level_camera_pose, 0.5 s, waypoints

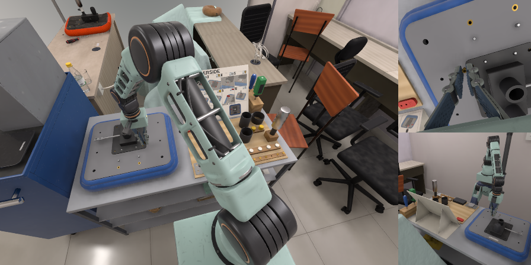R -266 654 473, 0 100 -1, -98 0 -21, 9. Base. Camera 772, 0 78 62, 100 0 0
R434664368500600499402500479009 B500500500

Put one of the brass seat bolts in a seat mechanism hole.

R429665368500600499403500476000
